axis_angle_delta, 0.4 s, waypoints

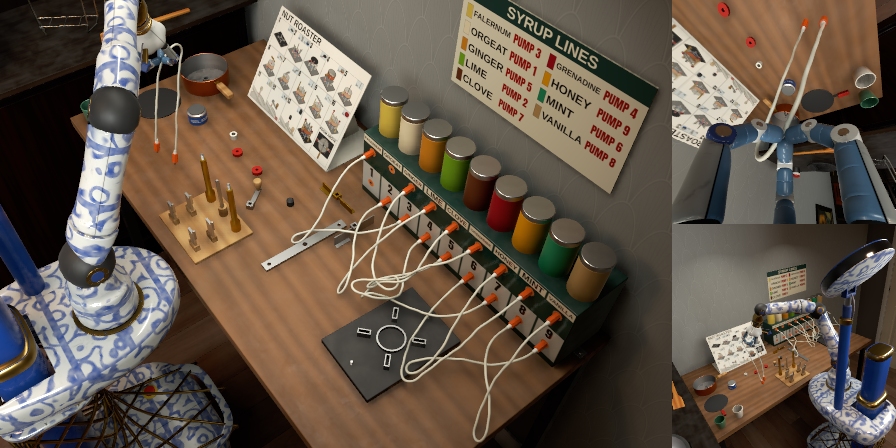R 447 383 338, 31 26 -92, -48 87 9, 3, tips 0 -10 133, 8 5 133, -7 5 133. Base. Camera -15 -992 1324, 38 53 -76, 81 -59 0

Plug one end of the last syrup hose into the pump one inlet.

position: 1.7 -1.9 7.0; rotation: -0.30 -0.39 0.87 23.6; gripper: 0.0; thumb: 0.0 0.6 -0.4; index: -0.6 -0.5 -0.5; middle: 0.5 -0.4 -0.4
base: 0.0 0.0 0.0
